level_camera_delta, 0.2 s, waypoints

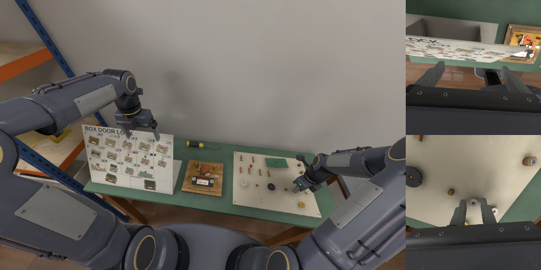R 448 698 286, 0 100 0, 93 0 36, 27. L -234 438 391, 0 100 0, 99 0 -14, 110. Base. Camera 1590, 0 74 67, 100 0 0

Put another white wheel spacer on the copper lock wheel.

R500505500500500500500 L500500500500500500500 B500500500
